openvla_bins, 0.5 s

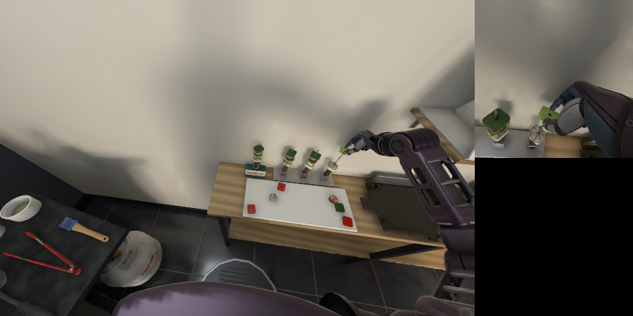R 393 -31 577, -29 44 85, 47 -71 53, 9, tips 13 25 104, 13 55 105, 6 38 53, -9 36 47, -18 35 43. Base. Head 8 52. Camera 649, 0 -62 -79

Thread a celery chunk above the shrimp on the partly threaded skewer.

128 151 158 128 128 128 0 128 128 128 128 128 128 128 128 128 128 128 128 128 128 128 128 128 128 128 128
